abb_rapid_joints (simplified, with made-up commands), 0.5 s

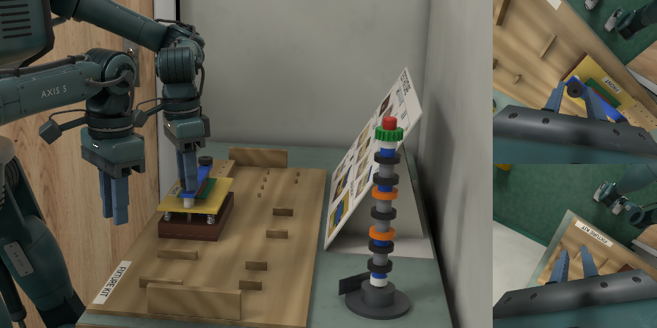R joints 52 64 -64 127 72 -92 15, 345 -248 155, 0 1 -100, -70 71 1, 23. L joints 63 16 -82 100 61 -96 109, 398 7 121, 7 3 -100, -46 89 0, 38. Torso joints 448. Base. Camera 669 -1205 557, -13 94 -31, 99 14 1
T_ROB_R: MoveAbsJ [52.3,63.6,-64.3,127.3,72.3,-92.3,15.3], v10, fine, tool0;
T_ROB_R: g_MoveTo 23.1;
T_ROB_L: MoveAbsJ [63.4,15.7,-81.6,100.5,60.7,-96.4,108.8], v10, fine, tool0;
T_ROB_L: g_MoveTo 38.0;
Set_torso [448.4];
Set_base [0.0,0.0,0.0];

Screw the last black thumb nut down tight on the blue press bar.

T_ROB_R: MoveAbsJ [52.3,63.6,-64.2,127.4,72.4,-92.4,15.3], v10, fine, tool0;
T_ROB_L: MoveAbsJ [59.0,15.2,-75.3,98.6,60.5,-99.6,135.2], v60, fine, tool0;
Set_base [0.0,-0.1,0.0];
